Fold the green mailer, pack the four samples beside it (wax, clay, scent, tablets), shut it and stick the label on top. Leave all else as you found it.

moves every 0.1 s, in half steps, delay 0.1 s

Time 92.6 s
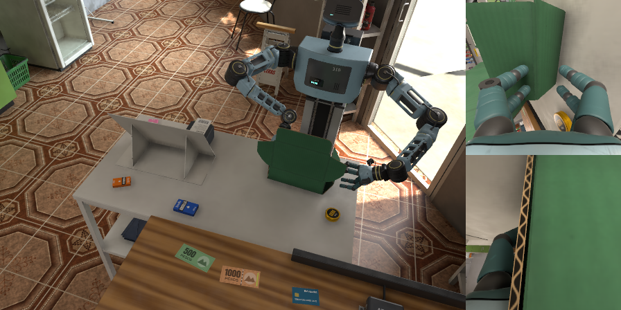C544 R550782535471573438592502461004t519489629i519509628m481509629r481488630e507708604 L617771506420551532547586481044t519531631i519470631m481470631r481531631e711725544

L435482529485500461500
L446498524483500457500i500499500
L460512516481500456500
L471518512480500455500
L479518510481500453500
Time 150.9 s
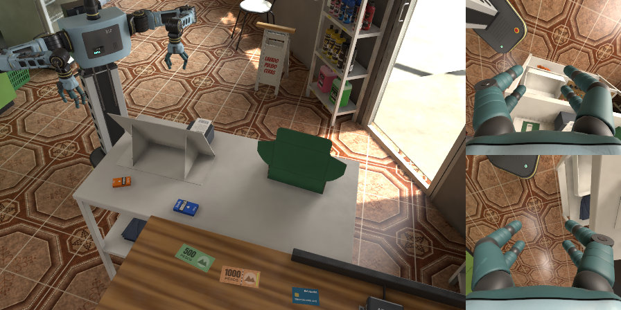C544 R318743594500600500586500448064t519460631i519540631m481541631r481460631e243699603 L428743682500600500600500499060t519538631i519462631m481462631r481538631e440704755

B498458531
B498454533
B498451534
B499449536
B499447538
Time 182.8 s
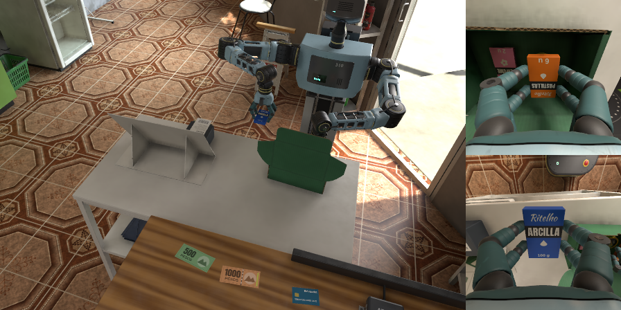C544 R538748578500600500594500466050t519468631i519534631m481533631r481467631e498698643 L590772525501600501593499463039t518528631i519472631m481472631r481528631e665716542

L502554501i498513497m498513497r498487497
L502532501i498513497m498513497r498487497
Li498513497m498513497r498487497
L503504502i498513497m498513497r498487497
Li498513497m498513497r498487497
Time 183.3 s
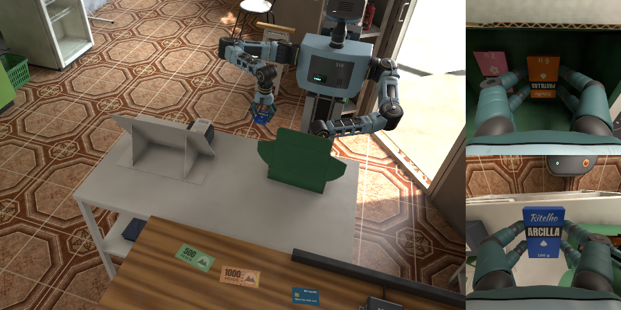C544 R538748578500600500594500466050t519468631i519534631m481533631r481467631e498698643 L590781525500600500593500463039t518528631i519472631m481472631r481528631e664719543

Li498513497m498513497r498487497
Li498513497m498513497r498487497
Lt500496500i499507499m499507499r499493499
Lt500501500i500501500m500501500r500501500
Lt500502500i500498500m500498500r500502500
Lt500504500i500496500m500496500r500504500
Lt500507500i500492500m500492500r500507500
hold
Li500495500
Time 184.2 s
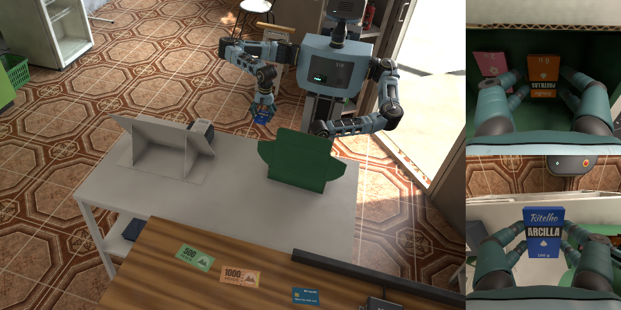C544 R538748578500600500594500466050t519468631i519534631m481533631r481467631e498698643 L590781525500600500593500463048t518532631i519468631m481468631r481532631e665720543

hold
Lm500499500
hold
L503476499
L503440499
L507400500500504500500
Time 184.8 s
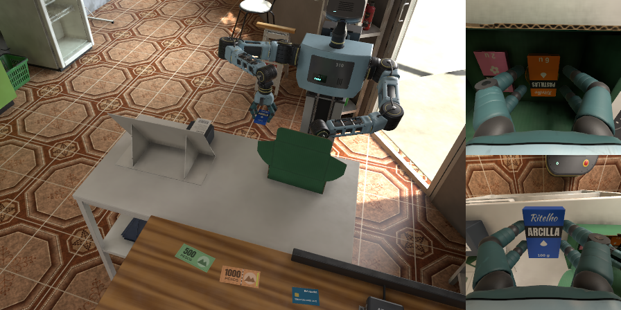C544 R538748578500600500594500466050t519468631i519534631m481533631r481467631e498698643 L590779525500600500593500463057t518536631i519464631m481464631r481536631e665719543

L513376502500510500500
R520504477 L530376498500526500500
R549516434 L555390494500546500500
R577526393500502500500 L575406488500564500500e562456491
R596534367 L588414484501574498500
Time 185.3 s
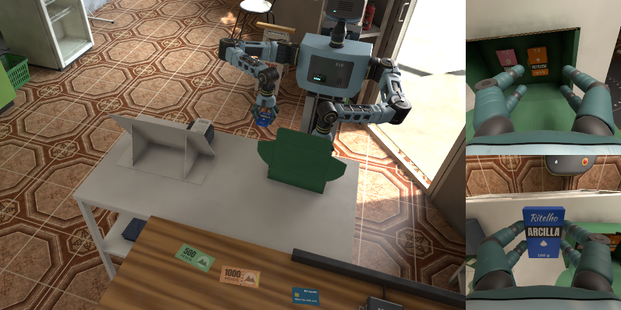C544 R541750573500600500594500466050t519468631i519534631m481533631r481467631e499697639 L595757525500600499586500449057t518536631i519463631m481464631r481536631e669711541

R602536359e571496341 L588420484501580498500
R604536360497502501500e588500347 L583424488501580498500
R600538362 L575430488501580498500
R598540366496502499500 L568436488501580498500
R582560389496502499500 L563440485501580498500e545462508
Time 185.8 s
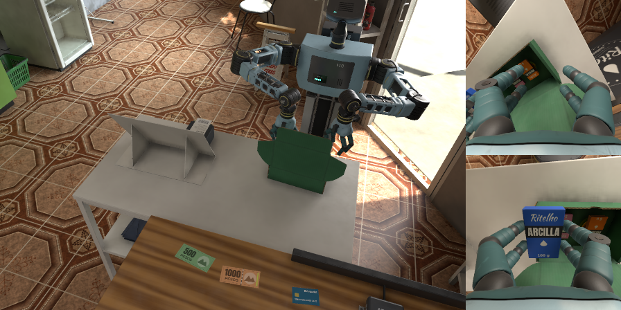C544 R561757545500600502593501464050t519468631i519534631m481533631r481467631e513696607 L611741521499600499547500412057t518536631i519463631m481464631r481536631e683704541

R554594430 L560442482501580498500e544462510
R525612471 L559442484500578500500e544454513
R506610494 L558442486500578500500e537458513
R498588503 L546452490500566500500
R499566504 L531468494
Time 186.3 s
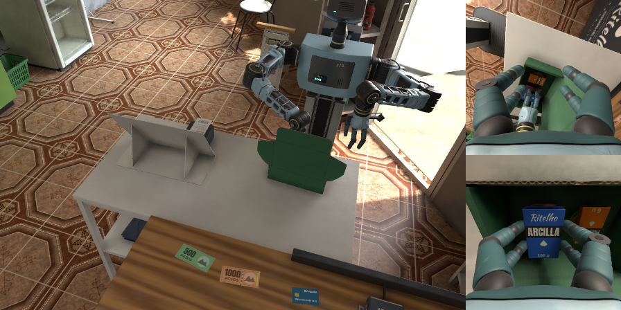C544 R570776533500600501593501464050t519468631i519534631m481533631r481467631e526705594 L624730518499600500493500400057t518536631i519463631m481464631r481536631e692696543

R499542502
L504496501498506499500
R499508502
hold
hold
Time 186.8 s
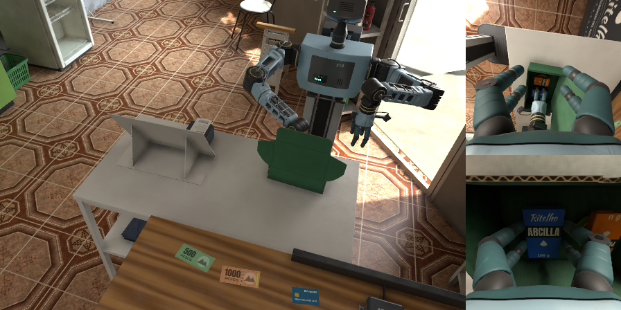C544 R570783533500600500593500464050t519468631i519534631m481533631r481467631e527709594 L626727517500600500480500402057t518536631i519463631m481464631r481536631e695694544

hold
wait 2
R498498503 L498498503
L497498505
hold
R498498503
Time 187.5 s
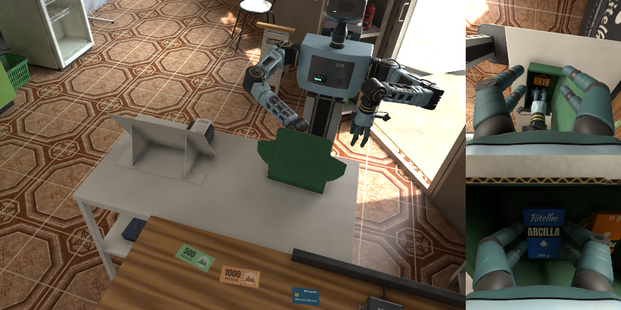C544 R570783533500600500593500464050t519468631i519534631m481533631r481467631e527709594 L626727517500600500480500402057t518536631i519463631m481464631r481536631e695694544

hold
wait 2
Rt500506499i500490498m500490498r500510498 Lt500494500i500506500m500506500r500494500
Rt500502500i500497500m500497500r500504500 Lt500488500i500512500m500512500r500488500
Rt500499500i500501500m500501500r500499500 Lt500488500i500512500m500512500r500488500
Rt500497500i500503500m500503500r500497500 Lt500498500i500504500m500504500r500496500
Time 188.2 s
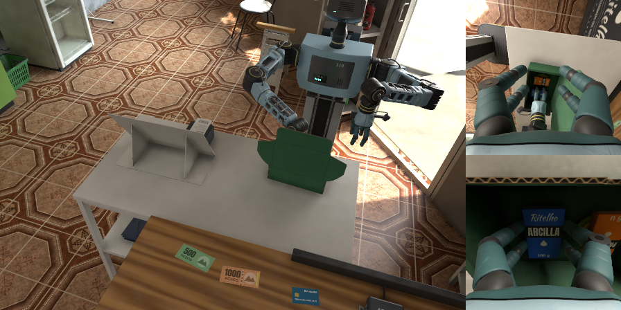C544 R569783533500600500593500464051t519467631i519535631m481534631r481467631e526709594 L626727517500600500480500402043t518529631i519470631m481470631r481530631e695694544

Rt500495500i500505500m500505500r500495500 Lt500495499i500509498m500509498r500491498
Rt500491500i500508500m500508500r500492500 Lt500498499i500502499m500503499r500498499
Rt500493500i500505500m500506500 Lt500494499i500507498m500508498r500493498
Rt500496500m500503500r500496500 Lt500499500i500501500m500501500r500499500
Lt500497500i500506499m500506499r500494499
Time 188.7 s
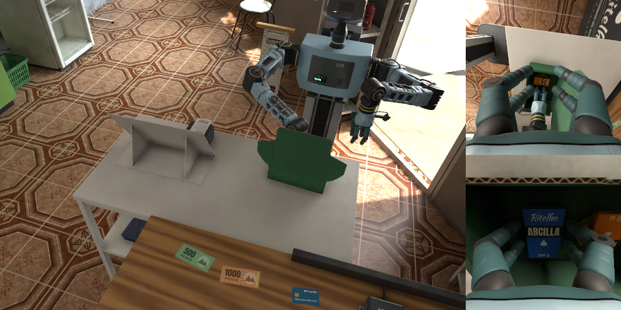C544 R569783533500600500593500464067t519458631i519541631m481541631r481459631e526709594 L626727517500600500480500402028t518522630i519478630m481479630r481522630e695694544

Lt500500501i500500501m500500501r500500501
Lt500501501i500498501m500497501r500502501
Lm500496501
R501492503
R501456503
R499414502
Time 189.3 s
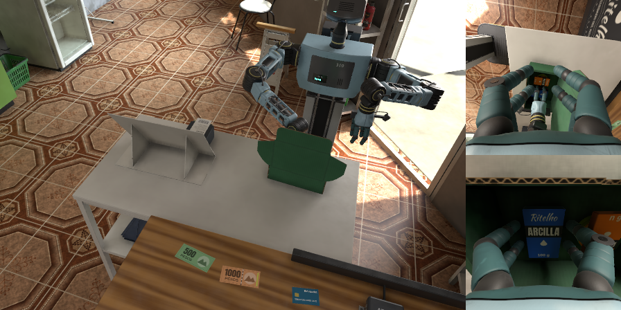C544 R569783533500600500593500464067t519458631i519542631m481542631r481459631e526709594 L626727517500600500480500402029t518523631i519478631m481478631r481522631e695694544

R495378504500496500500e489442509
R489364509500486500500e487438513
R474378521500464500500e476442525
R456398533502442501500
R442416543502426501500
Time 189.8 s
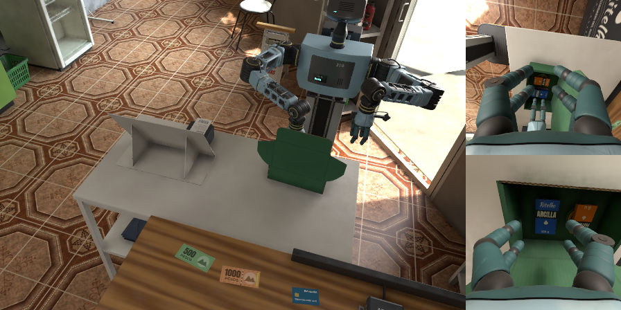C544 R567760535500600499597500474067t519458631i519542631m481542631r481459631e523699597 L626727517500600500480500402029t518523631i519477631m481477631r481523631e695694544

R438426545503422499500
R453450534503442499500
R475472519502466501500
hold
R499498502
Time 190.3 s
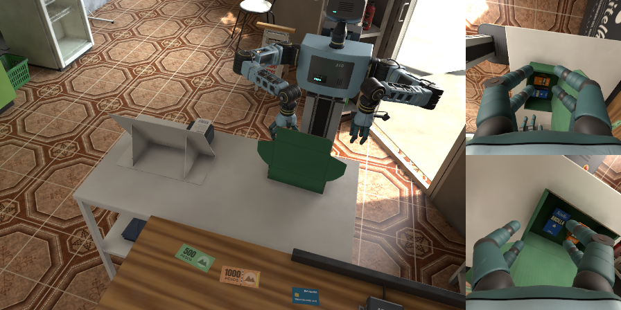C544 R558748541500600500599500514067t519458631i519542631m481542631r481459631e515695605 L626727517500600500480500402029t518523631i519477631m481477631r481523631e694694544

hold
hold
R485480504499474502500t500512500i500488500m500488500r500512500 L476496493494510501500
R471460504496448502500 L452492482489522502500
R459444504495426504500t500512500i500488500m500488500r500512500e488482518 L435492471485528504500
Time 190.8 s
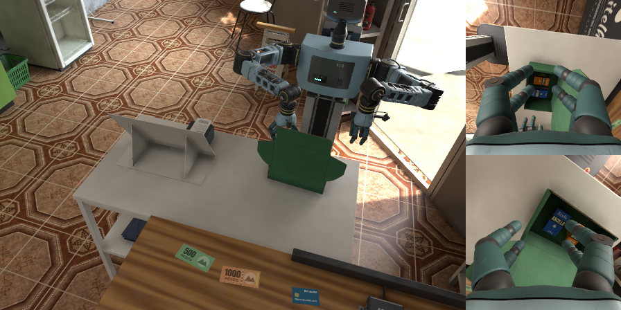C544 R557747541499600500598501521057t519464631i519537631m481537631r481463631e515695605 L625727516499600499478498403029t518523631i519477631m481477631r481523631e694694544

R455438503497420505500t500511500i500489500m500489500r500511500e488478521 L435494461485526504500
R456438504497418505500t500503500i500495499m500495499r500505499e489478519 L445496449
R456438504496418507500t500503500i500496500m500496500r500504500e489482519 L456500437493508503500
R457438503496416507500t500502499i500496499m500496499r500504499e491486518 L463504434493502503500
R457440500496418507500t500506499i500491498m500491498r500509498e493488514 L463512437493500503500
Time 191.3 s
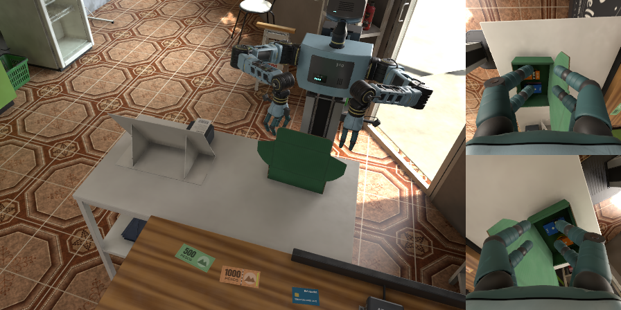C544 R548735541497600495571505570035t519474631i519526631m481526631r481474631e512691610 L613726506497600492465492407029t518523631i519477631m481477631r481523631e682692542

R455446482497430505500t500501500i500498500m500498500r500502500e503486502 L466516443491500503500
R454460454497446505500t500504500i500494499m500494499r500506499 L469522453
R459480417495470504500t500499501i500502501m500502501r500497501 L478530468493498503500
R469504392492492504500i500502501m500502501 L490540483
R481534406491504503500r500497501 L499546494
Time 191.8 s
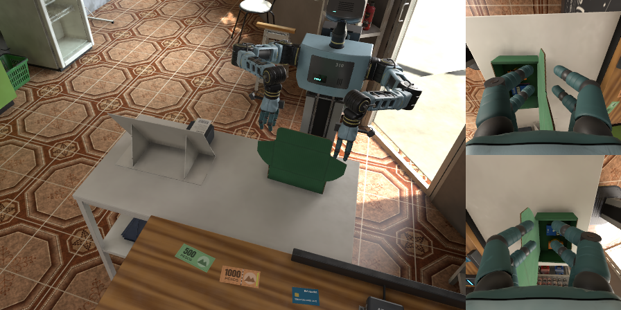C544 R538726533497600492538509592026t519478631i519520630m481520630r481479630e514688609 L606730496495599488465487407029t518523631i519477631m481477631r481523631e672693542

R492558440 L503548499
R498576474 L502548504
R501580496e494528498 L501544506
R501560503e494518501 L501532506
Re497510501 L501516503
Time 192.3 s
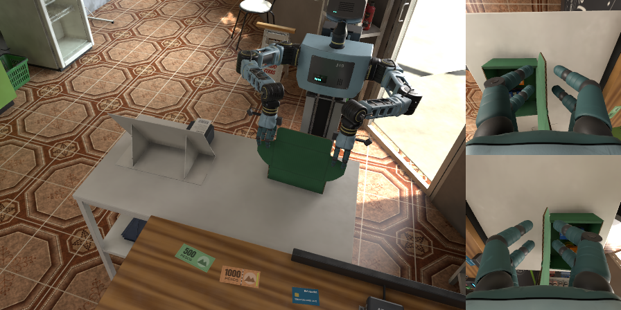C544 R537739522496599489540512591029t519477631i519523631m481522631r481477631e519693602 L606740495495599487466486407029t518523631i519477631m481477631r481523631e674698541

R502510501
hold
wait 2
Rt500505500i500495500m500495500r500505500 Lt500495500i500504500m500504500r500496500
hold
Rt500505500i500495500m500495500r500505500 Lt500495500i500504500m500504500r500496500
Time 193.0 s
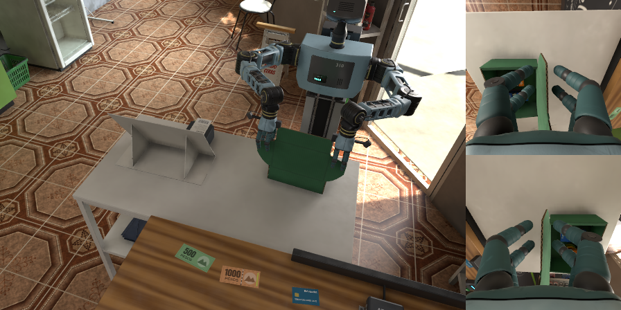C544 R537741522496599488540513591028t519478631i519522631m481522631r481478631e518694602 L606741495495599487466487407028t518522631i519478631m481478631r481522631e674699541

Rt500505500i500495500m500495500r500505500 Lt500495500i500504500m500504500r500496500
Rt500505500i500495500m500495500r500505500 Lt500495500i500504500m500504500r500496500
Rt500505500i500495500m500495500r500505500 Lt500495500i500504500m500504500r500496500
Rt500505500i500495500m500495500r500505500 Lt500494499i500504500m500504500r500496500
Rt500505500i500495500m500495500r500505500 Lt500495499i500504500m500504500r500496500
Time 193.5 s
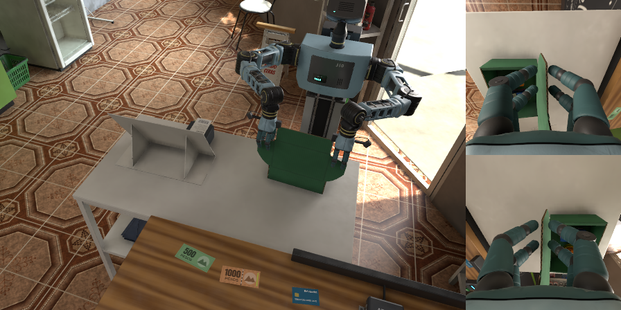C544 R537741522496599488540513591012t519486631i519514631m481514631r481485631e518694602 L606741495495599487466487407014t518514631i519484631m481484631r481516631e674699541

Rt500505500i500495500m500495500r500505500 Lt500495500i500504500m500504500r500496500
Rt500505500i500495500m500495500r500505500 Lt500496500i500504500m500504500r500496500
Rt500505500i500495500m500500499r500505500 Lt500501500i500504500m500504500r500496500
Rt500501500i500499500r500505500 Li500504500m500504500r500496500
Rt500504498i500494497m500493497r500505498 Lt500499500i500499500m500501500r500501500
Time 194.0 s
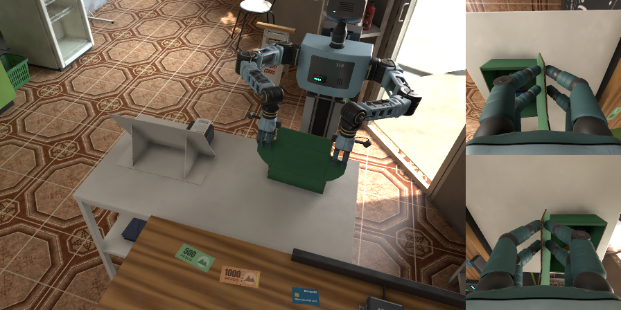C544 R537741522496599488540513591000t519492632i519509632m481510632r481492631e518694602 L606741495495599487466486407003t518508631i519489631m481489631r481511631e674699541

Rt500510495i500485492m500482493r500512493 Lt500493498i500506497m500506497r500494497
Rt500515492i500476487m500475488r500519488 Lt500488495i500514493m500514493r500486493
Rt500516491i500476486m500476487r500520487 Lt500484492i500521488m500521488r500478488
R503498507501508498500i500477487 L503498507502494501500r500481490
R505498511503522495500t500515492i500478487m500478488r500521488 L502498511506480502500t500487493
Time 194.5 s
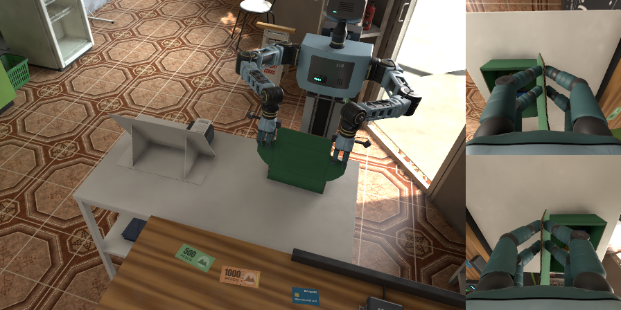C544 R537742522496599488540513591000t519494631i519507631m481507631r481494630e518694602 L606741495495599488466487407000t518506630i519492630m481493630r481507629e674699541

R507498514506534492500 L504498515511466502500r500482490e494498501
R509498516508542488500 L502498518514456504500e494496501
R510498517508546488500 L504498519515454503500
R509498518509546487500 L503498521515454503500
R510498517507546486500 L501498520517454504500
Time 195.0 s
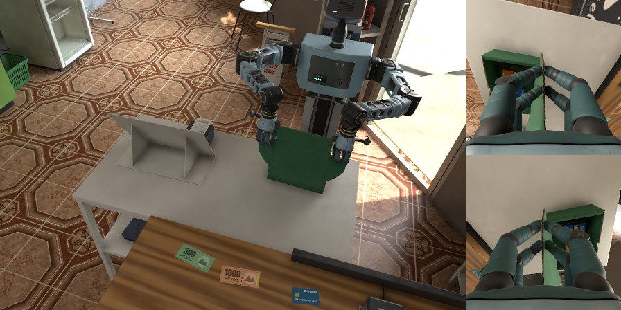C544 R538741524499600493559506581000t519494631i519507630m481508631r481494630e518694602 L606741497495600493486492401000t519506630i519493629m481493630r481507629e674698541

R510500514507546486500 L499498519516454506500
R512500511506546484500 L498498518516454508500
R513500509506546484500 L499498516516454508500
R513498509507546483500 L499498516516454508500
R513498509507546483500 L497498515516454508500
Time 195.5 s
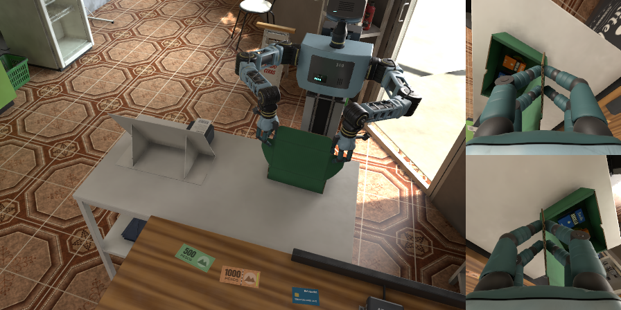C544 R540742527507600497581496558000t519494630i519507631m481508631r481495630e517695603 L606741501493600502518503402000t519506629i519493629m481493630r481506629e674700541

R513498509505546482500 L496500517516454508500
R513500509504544483500e493504507 L496500517516454508500
R514500507504544483500e492502509 L494498516515454510500e513506502
R514500507504544483500t500514493m500476486r500520488 L494498516515454510500e514506500
R514500507502546482500 L494498516514454512500e516508498
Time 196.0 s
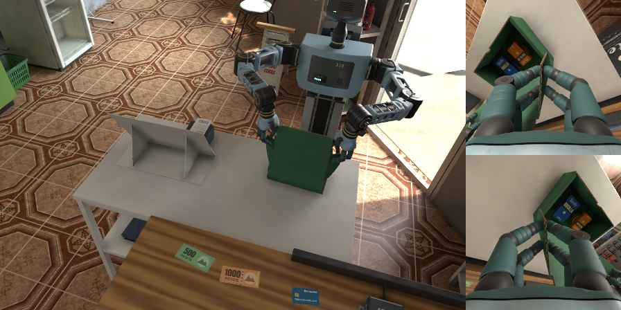C544 R542742528517598498594484529000t519494630i519507631m481508631r481495630e516697604 L606742504486599510548515414000t519505629i519492629m481493630r481506629e676701541

R516500508502546482500 L494500516514454512500e522508500
R517500507501546484500 L494500516514454512500e520514499
R516498506501546484500 L492500516514454512500e522512500
R517500504498546484500 L492500516511454512500e526512501
R517500504498546484500 L491498513509454511500t500488495i500521489m500521488
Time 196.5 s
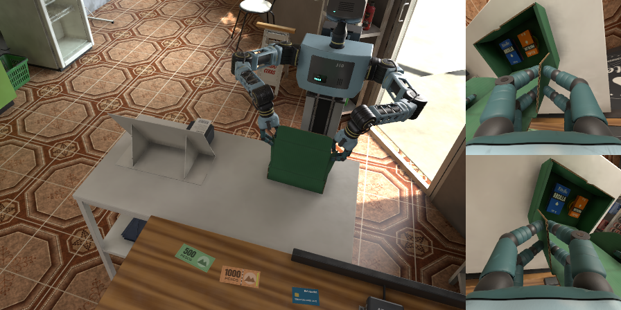C544 R545742529526596493596473498000t519495630i519508631m481508631r481495630e513698607 L604742506476596513572527436000t519505629i519492630m481492630r481506629e681703541

R517500504497546486500 L491498513508454513500
R517502504497546486500 L491500513507454512500
R516504508491538492500 L493504517501460513500i500522487m500521487
R517510521481526497500t500513494i500476486r500519489 L500508524490470515500
R518516534469514506500 L507514536476482518500
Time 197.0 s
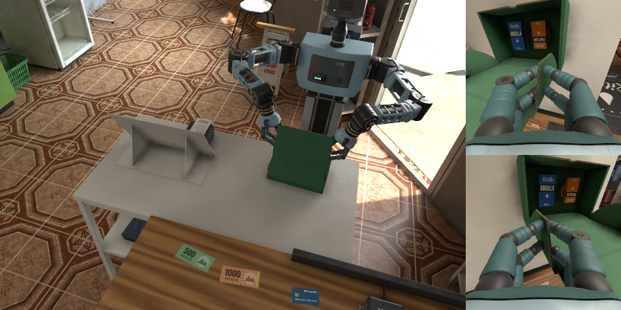C544 R548742529531593482588465468000t519495630i519508631m481508631r481495630e509698612 L602742508465593508586535463000t519505629i519491630m481492630r481506629e687705541

R520522545462506510500 L513520545466492518500
R521526548457502514500 L518524548459498518500t500489495m500522487r500484492
R519530547456498516500 L519528547457500517500
R518534546457496517500 L519532544456502519500e574512530
R517536543457496517500e480524566 L517534543456504519500e564518531
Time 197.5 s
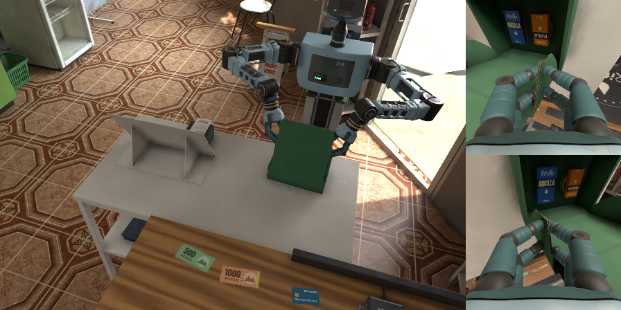C544 R551746536522587456589463472000t519495630i519508631m481508631r481495629e501701627 L604746516455588483585537461000t519505629i519491630m481492630r481505628e702708546

R515538542457496517500t500512494i500475485r500518490e483524561 L518538541456504519500e558522532
R515540539457496517500 L518540538456504516500e549528531
R514544536456496519500 L514544536456504516500
R514546533456496519500 L514546533456504516500i500523486r500486493
R512546529456496519500 L512548529456504516500
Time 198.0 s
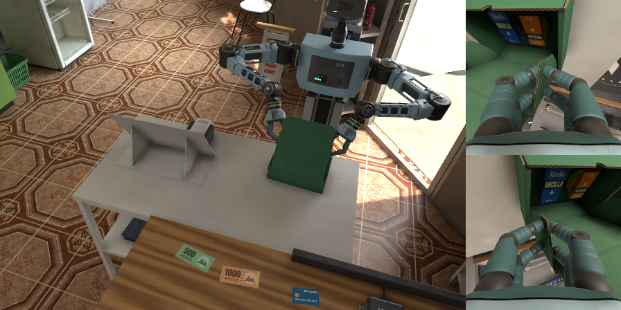C544 R554754543513572432594469485000t519495630i519508631m481509631r481495629e498706639 L607754523445572458580531448000t518505630i519491630m481492630r481505629e714713552

R509548526458496520500 L511548527456504516500
R508532520 L508532520469504510500
R505504511496498502500 L505506511494502501500
R502478501520498492500 L500478500520502492500
R497462493533500486500 L496462495533500486500
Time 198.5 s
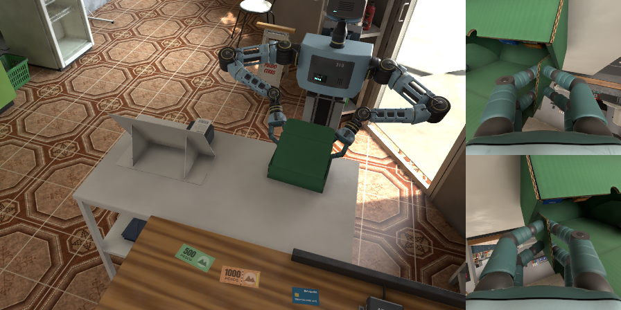C544 R556761548507555417597476493000t519495630i519508631m481508631r481495629e498713645 L609761527438555444576524440000t518505630i519491630m481492630r481505629e719720557

R497462493532500488500i500475484m500475485r500517491 L496462495533500486500
R501474496523498491500
R503486499511498495500 Li500524485m500523486
hold
hold
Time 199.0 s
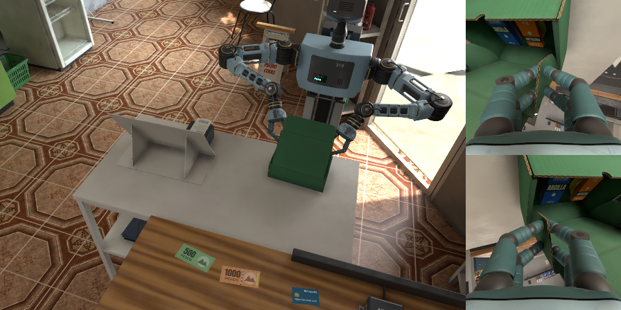C544 R555756547512568428595471489000t519495630i519508631m481508631r481495629e498708642 L608755526443568454578528445000t518505630i519491630m481492630r481506629e716714554

hold
Rt500509496i500480489m500480489r500513494
Rt500503499i500493497m500493497r500505498
Rt500499500i500501500m500501500r500499500
Rt500497500i500503500m500503500r500497500
R500500500t500495500i500505500m500505500r500495500
Rt500484500i500515499m500515499r500484500
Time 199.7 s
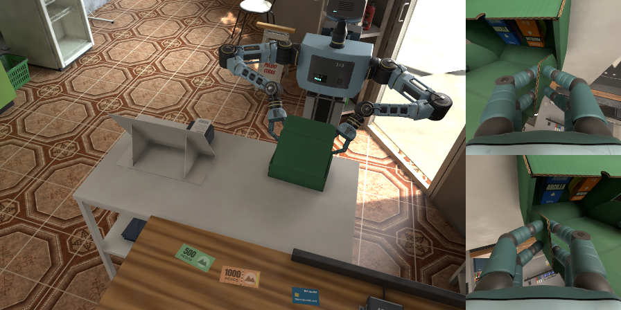C544 R555755547512569428595471489002t519493630i519510632m481510632r481493630e498708642 L608755526443568455578529445000t518505630i519491630m481492630r481506629e716714554

Rt500482500i500513499m500513499r500481500
Rt500485500i500509499m500509499r500487501
Rt500496501i500503500m500503500r500495501 Lt500490496r500487494
Rt500501501r500500501
hold
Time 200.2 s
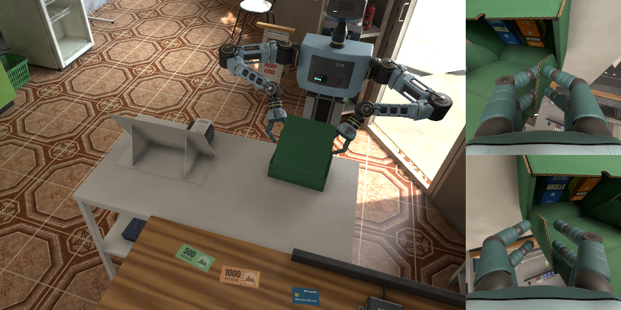C544 R555755547513569428595471489033t519474631i519523631m481523631r481476631e498708642 L608755526443568455578528445000t518505630i519491630m481492630r481506629e716714554

Rt500502500r500501500
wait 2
R501498503
R503492509500498500500
R505486518501496498500
R508476527503494495500
R511470534508492488500 Lt500490495i500525484m500523485
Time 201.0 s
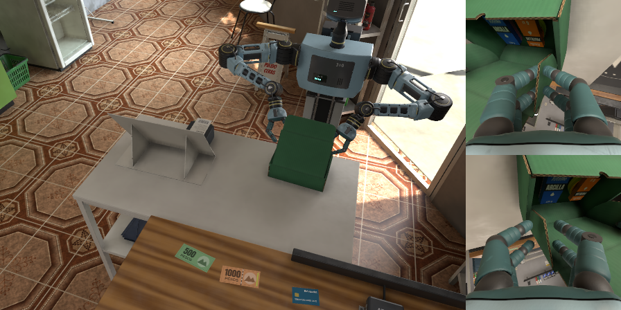C544 R556755548513569428595471490030t519477631i519523631m481523631r481477631e497708643 L608755526443568455578528445000t518505630i519491630m481492630r481506629e716714554

R514464541514492483500
R509462547522492478500
R468470551530492477500
R428474550533490479500
R424460531530476498500
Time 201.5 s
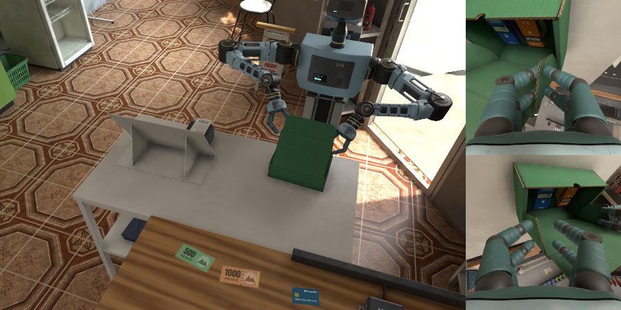C544 R557748556524574437592462491030t519477631i519523631m481523631r481477631e497705651 L608755526443568455578528444000t518505630i519492630m481492630r481506629e716714554

R450436510523460520500
R481416492516446540500e499460434
R497408483513440549500 L502500501
R506414477511438551500
R512426472512436547500
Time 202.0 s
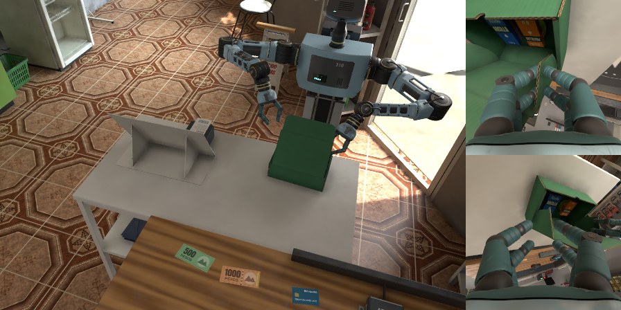C544 R547737559527586457596475509030t519477631i519523631m481523631r481477631e497700650 L608755526443568455578528444000t518505629i519492630m481492630r481506629e716714554

R521450461517432536500 Lm500523486r500488495
R531472454523428527500
R537488448526426522500
R541494446527426521500e558468378
R542496444527426518500
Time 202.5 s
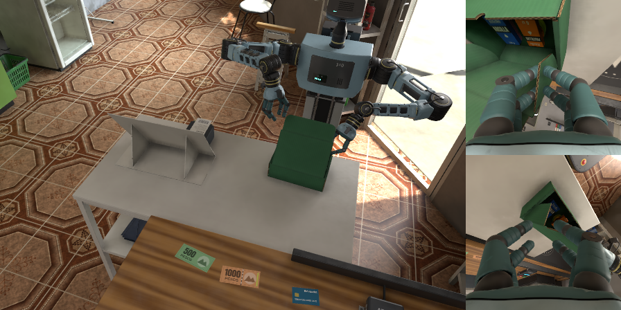C544 R551727552519596480585494553030t519477631i519523631m481523631r481477631e503692627 L608755526443568455578528444000t518505630i519492630m481492630r481506629e716714554

R542498444527426518500
R542498444527426518500
R548500446527430518500
R575506449521448512500
R602514455517470504500e610498415
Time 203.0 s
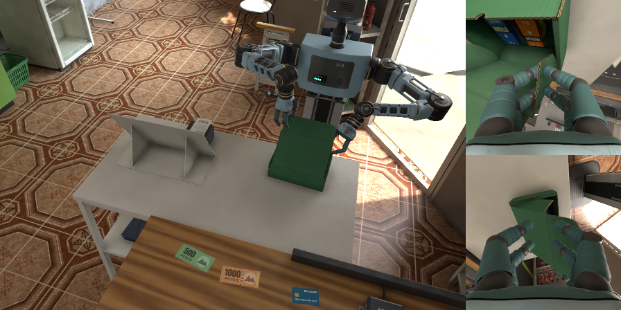C544 R559727540510599508548488587030t519477631i519523631m481523631r481477631e519687603 L608755526443568455578528444000t518505630i519492630m481492630r481506629e716714554

R616518464512488501500
R609518474508498498500
R577514486504500498500
Lt500490496i500525483
R513504499
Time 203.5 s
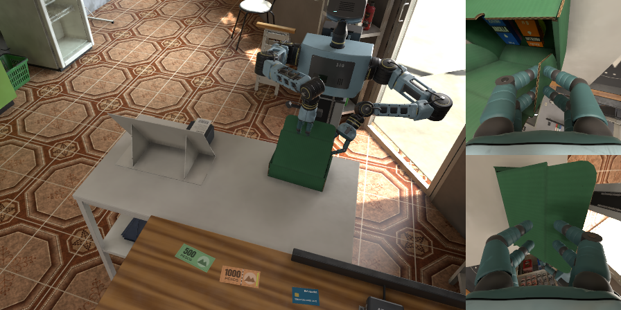C544 R579729533507598519536479591030t519477631i519523631m481523631r481477631e539688589 L608755526443568455578528444000t518506630i519492630m481492630r481506629e716714554

hold
R499500502
Lm500524485
R501498503t500505500i500495500m500495500r500505500 Lt500495498i500513493m500513493r500494498
R499496504 Lt500499500i500499500m500501500r500501500
R499494504t500505500i500494500m500495500 Lt500502500i500498500m500498500r500502500
